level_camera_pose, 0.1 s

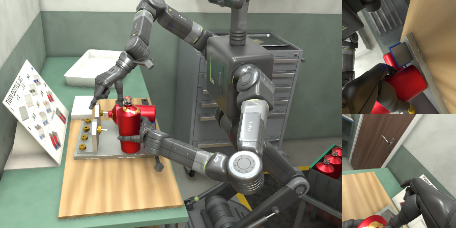R -198 529 1062, -15 98 -14, -74 -20 -64, 72, tips 15 -13 123, 16 105 124, 6 44 74, -10 40 66, -22 39 59. L -128 667 1112, -85 28 45, -48 -4 -88, 67, tips 15 -1 124, 20 -83 126, 4 -83 126, -13 -83 122, -27 -89 109. Base. Camera 762, 2 46 89, 100 -5 0
R451632516485598486426480436072t500500500i500500500m500500500r500500500l500500500 L468667528415528545452496412067t500500500i500500500m500500500r500500500l500500500 B500500500

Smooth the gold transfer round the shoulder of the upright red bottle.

R451632514485598486426479436072t501500500l500500499 L468668528416530545452496413053t499438483i500534492m501521494r500510498l503510502
